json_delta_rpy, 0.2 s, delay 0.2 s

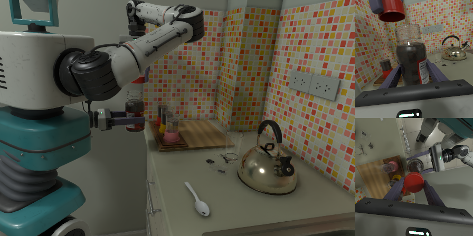R 426 -57 282, 0 0 -100, -37 93 0, 64. L 405 -86 130, 74 -67 0, -67 -74 0, 76. Base. Camera -332 -654 437, 84 45 -32, 48 -87 5

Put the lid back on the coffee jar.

{"right": {"position": {"x": -10.5, "y": -6.0, "z": -3.7}, "rotation": {"roll": 3.6, "pitch": -3.4, "yaw": -0.1}, "grip": 0.42}, "left": {"grip": 0.52}}
